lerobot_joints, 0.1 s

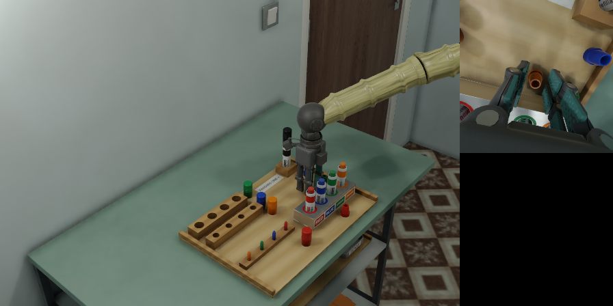R joints 101 44 63 98 96 70 -126, 774 -231 46, -1 0 -100, -5 -100 0, 35. Torso joints 653. Camera 42 979 1105, 54 -63 -56, -77 -64 -3
{"j1.pos": 100.7, "j2.pos": 44.1, "j3.pos": 63.4, "j4.pos": 97.9, "j5.pos": 95.6, "j6.pos": 70.4, "j7.pos": -126.0, "grip.pos": 31, "t1.pos": 653.1}

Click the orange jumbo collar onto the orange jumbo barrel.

{"j1.pos": 100.4, "j2.pos": 44.1, "j3.pos": 63.3, "j4.pos": 98.0, "j5.pos": 95.3, "j6.pos": 70.0, "j7.pos": -125.9, "grip.pos": 31, "t1.pos": 653.2}
